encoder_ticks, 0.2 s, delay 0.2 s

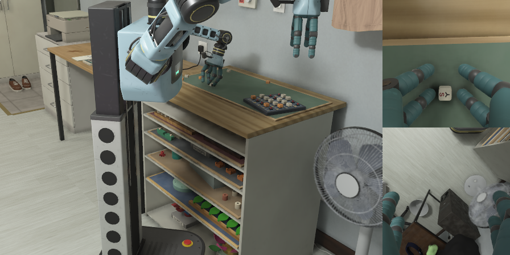R joints 145 31 -128 69 -47 104 118, 493 -240 397, 0 0 -100, 0 100 0, 112, tips 19 -66 131, 19 66 131, -19 66 131, -19 -66 131. L joints 88 115 -105 85 -83 93 102, 158 616 32, -26 -25 -93, -69 73 0, 28, tips 19 22 131, 19 -22 131, -19 -22 131, -19 22 131. Torso joints 643. Base. Camera 377 -1387 636, -14 91 -39, 99 15 1
3702,2398,597,2829,1515,3234,3385,112,19,-66,131,19,66,131,-19,66,131,-19,-66,131,3049,3359,849,3013,1103,3109,3208,28,19,22,131,19,-22,131,-19,-22,131,-19,22,131,643,0,0,2048

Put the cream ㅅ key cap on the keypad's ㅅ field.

3702,2398,597,2829,1515,3234,3385,112,19,-66,131,19,66,131,-19,66,131,-19,-66,131,3049,3367,849,3026,1100,3096,3213,16,19,14,131,19,-16,131,-19,-13,131,-19,14,131,643,0,0,2048
